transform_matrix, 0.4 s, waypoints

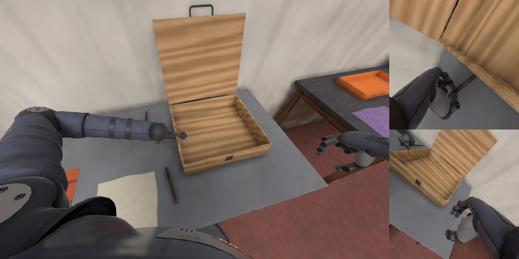R 410 -329 1056, 0 0 -100, 82 57 0, 39, tips 15 20 124, 24 74 125, 6 74 125, -10 40 66, -22 39 60. L 465 300 854, -9 30 -95, -95 -30 -1, 2, tips 16 -34 106, 19 -57 108, 7 -45 63, -10 -43 56, -22 -42 51. Base. Head 15 52. Camera 123 21 1439, 60 16 -79, 26 -97 0
right matrix: -0.572 0.820 -0.001 0.410 0.820 0.572 0.002 -0.329 0.002 0.000 -1.000 1.056; gripper: 0.039; thumb: 0.015 0.020 0.124; index: 0.024 0.074 0.125; middle: 0.006 0.074 0.125; ring: -0.010 0.040 0.066; little: -0.022 0.039 0.060
left matrix: 0.289 -0.953 -0.088 0.465 -0.906 -0.302 0.296 0.300 -0.309 -0.006 -0.951 0.854; gripper: 0.002; thumb: 0.016 -0.034 0.106; index: 0.019 -0.057 0.108; middle: 0.007 -0.045 0.063; ring: -0.010 -0.043 0.056; little: -0.022 -0.042 0.051
base: 0.000 0.000 0.000
head: 0.260 0.907

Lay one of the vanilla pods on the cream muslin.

right matrix: -0.572 0.820 -0.001 0.410 0.820 0.572 0.003 -0.330 0.004 0.001 -1.000 1.055; thumb: 0.015 0.019 0.124; middle: 0.006 0.075 0.125; ring: -0.010 0.039 0.066
left matrix: 0.313 -0.944 -0.104 0.463 -0.898 -0.330 0.290 0.295 -0.308 0.002 -0.951 0.854; gripper: 0.000; thumb: 0.018 -0.038 0.104; index: 0.020 -0.051 0.104; middle: 0.007 -0.045 0.064
head: 0.259 0.905
